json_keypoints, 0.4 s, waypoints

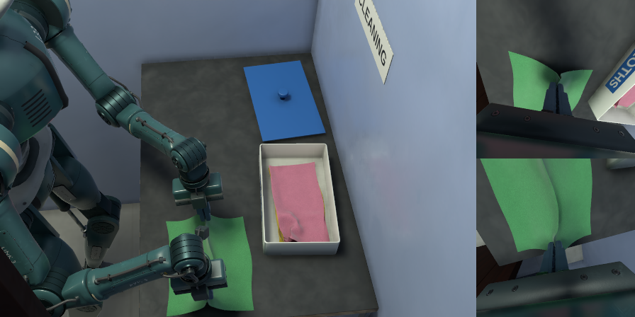R 469 -298 67, 13 4 -99, 98 13 14, 2. L 451 -98 67, 13 -14 -98, 98 14 11, 2. Base. Camera 549 -780 1206, -2 60 -80, 100 3 0
{"right": {"points": [453.5, -303.0, 186.2, 458.6, -299.9, 65.9, 480.3, -296.9, 68.9]}, "left": {"points": [435.5, -81.3, 185.1, 462.3, -96.0, 68.5, 440.3, -99.0, 66.0]}, "base": [0.0, 0.0, 0.000]}

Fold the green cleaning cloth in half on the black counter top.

{"right": {"points": [477.6, -303.3, 258.1, 509.2, -296.2, 142.1, 527.8, -293.7, 149.0]}, "left": {"points": [461.3, -83.5, 256.2, 513.5, -94.0, 147.9, 490.5, -97.1, 139.9]}, "base": [0.0, -0.1, 0.000]}
